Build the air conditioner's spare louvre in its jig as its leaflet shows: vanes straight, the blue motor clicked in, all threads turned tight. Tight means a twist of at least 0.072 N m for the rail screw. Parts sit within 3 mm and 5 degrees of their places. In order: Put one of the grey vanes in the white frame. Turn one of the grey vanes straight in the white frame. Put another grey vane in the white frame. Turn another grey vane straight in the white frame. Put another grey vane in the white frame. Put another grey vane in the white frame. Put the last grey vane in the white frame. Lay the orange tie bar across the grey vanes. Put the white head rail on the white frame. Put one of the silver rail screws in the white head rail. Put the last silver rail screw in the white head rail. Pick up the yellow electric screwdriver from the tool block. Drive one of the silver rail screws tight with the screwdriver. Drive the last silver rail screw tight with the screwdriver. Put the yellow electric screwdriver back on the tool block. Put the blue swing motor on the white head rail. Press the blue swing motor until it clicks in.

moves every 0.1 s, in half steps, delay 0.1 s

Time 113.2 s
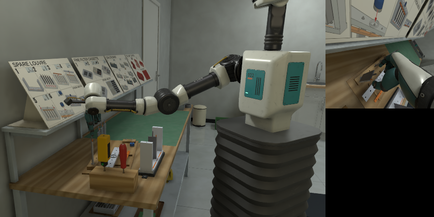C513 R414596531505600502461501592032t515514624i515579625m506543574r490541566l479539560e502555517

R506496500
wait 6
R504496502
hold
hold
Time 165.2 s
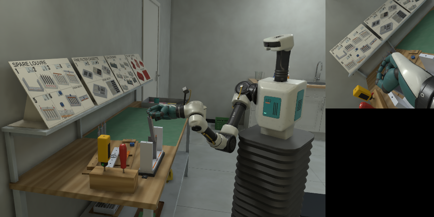C513 R480576529414522454453498588000t517536606i519552607m507545562r490543556l478542551e581618562

R503540500e496550496
R503538500e494548494
R504540499e494550494
R504538499e493550493
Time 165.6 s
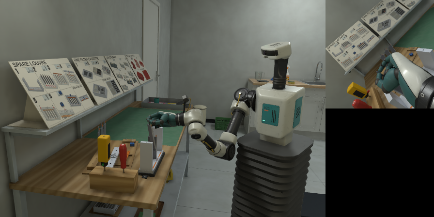C513 R480586529414522454453498588000t517536606i519552607m507545562r490543556l478542551e580631561

R504530502e492548491
R504520502e489544488
R504506502499500501500e492526491
R504496502
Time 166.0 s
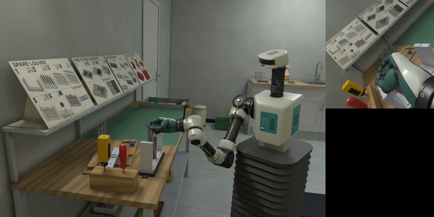C513 R480591529414522454453498588000t517536606i519552607m507545562r490543556l478542551e579640559

hold
hold
hold
hold
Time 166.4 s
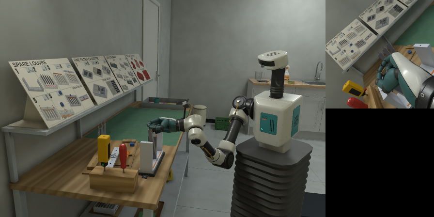C513 R480590529414521454453498588000t517536606i519552607m507545562r490543556l478542551e579639559

R502514496497502511500
R500528494495504521500
R500534494495504524500
R500526494495502521500
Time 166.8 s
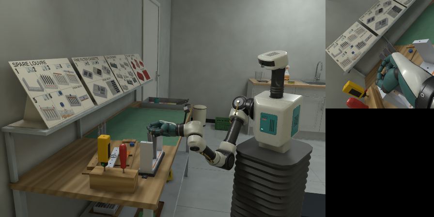C513 R480594529411513456455496589000t517536606i519552607m507545562r490543556l478542551e581642561

R502518496497502514500
R503510497498500510500
hold
R503500500
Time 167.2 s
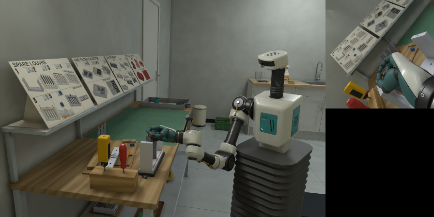C513 R480597528410503456456493590000t517536606i519552607m507545562r490543556l478542551e583646566

hold
hold
hold
hold
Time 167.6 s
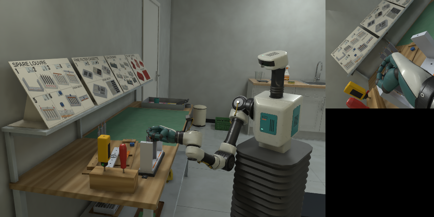C513 R480597528410503456456493590000t517536606i519552607m507545562r490543556l478542551e582646566

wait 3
R503498500493504498500
R501498501489506500500
R500498500490506498500
R500498500493504498500
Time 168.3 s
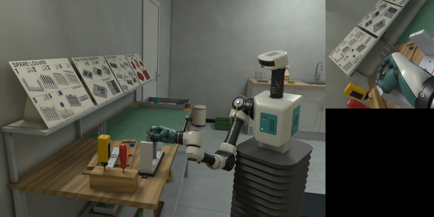C513 R479598528409502459459498591000t517536606i519552607m507545562r490543556l478542551e582645565

hold
hold
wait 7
R503498500
R504500499
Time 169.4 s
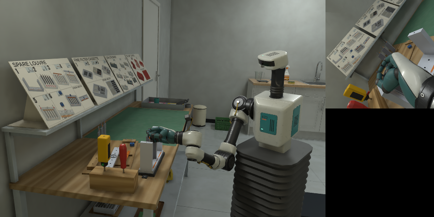C513 R479598528409501459459500591000t517536606i519552607m507545562r490543556l478542551e582645564

R504502499
R503502500
R503502500
R503502500
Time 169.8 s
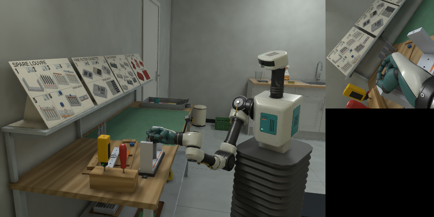C513 R479599528409501459459500591000t517536606i519552607m507545562r490543556l478542551e582645565

hold
hold
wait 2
R501498499
hold
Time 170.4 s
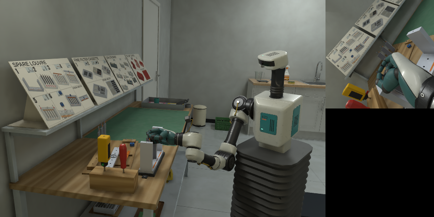C513 R479599528409501459459500591000t517536606i519552607m507545562r490543556l478542551e583645565

R503500500
R504500502
R503502500
R503502500
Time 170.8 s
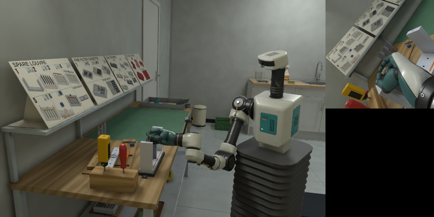C513 R479600528409501459459500591000t517536606i520552607m507545562r490543556l478542551e583645565

R503504500
hold
hold
hold
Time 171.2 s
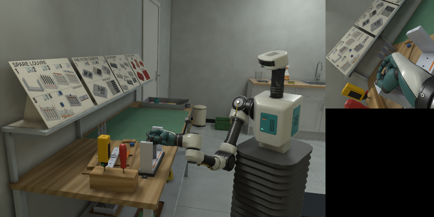C513 R479601528409501459459500591000t518535606i520552607m507545562r490543556l478542551e583646565

R503496500
R503492500
R503490500
R503488500
R501488499t501504498
hold
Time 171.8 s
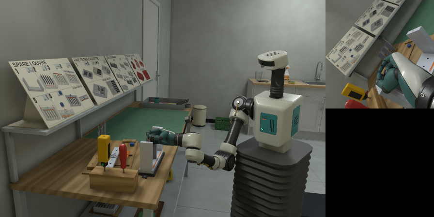C513 R479600528409501459459500591000t517536606i520552607m507545562r490543556l478542551e582645565

R501494499
hold
hold
hold
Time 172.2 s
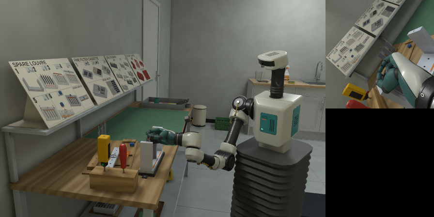C513 R479599528409501459459500591000t518535606i520551607m507545562r490543556l478542551e582645565

hold
R504496502500498508500
R506498503498494513500
R504500502498494513500
